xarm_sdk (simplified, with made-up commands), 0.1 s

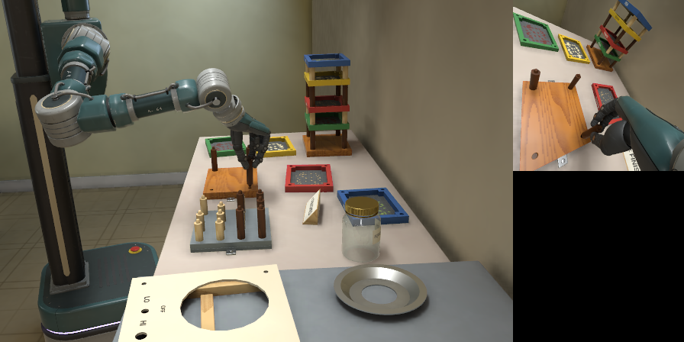R 390 -509 83, 1 0 -100, 89 45 1, 5, tips 15 38 124, 25 59 125, 6 57 125, -10 42 56, -22 42 51. Base. Camera 56 -1616 469, 29 90 -33, 95 -32 -4
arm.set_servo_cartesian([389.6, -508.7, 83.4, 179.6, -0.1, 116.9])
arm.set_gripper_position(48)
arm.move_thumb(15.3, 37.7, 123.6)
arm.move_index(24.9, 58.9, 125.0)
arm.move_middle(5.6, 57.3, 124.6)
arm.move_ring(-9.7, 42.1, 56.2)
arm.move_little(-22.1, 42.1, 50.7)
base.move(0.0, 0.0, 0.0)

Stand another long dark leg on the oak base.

arm.set_servo_cartesian([389.4, -509.0, 77.7, 179.6, 0.0, 116.9])
arm.set_gripper_position(0)
arm.move_thumb(17.6, 60.0, 113.9)
arm.move_index(21.6, 46.5, 120.0)
arm.move_middle(5.1, 47.7, 119.7)
arm.move_ring(-9.8, 41.9, 56.5)
arm.move_little(-21.8, 42.1, 50.6)
